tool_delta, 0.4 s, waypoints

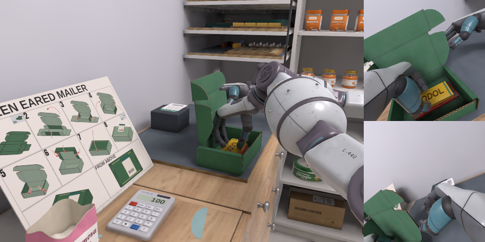R 129 297 1064, -42 38 -82, -89 -1 46, 25, tips 21 35 153, 30 81 155, 6 81 154. L 157 357 883, 1 99 14, 89 6 -45, 28, tips 22 -31 154, 30 -79 155, 6 -79 155. Base. Camera 422, 0 31 95, 100 -1 0

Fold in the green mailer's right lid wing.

R500500500500500500501t501499500m500499500 L499499503500500500497t500494499i500500500m500493502 B500500500
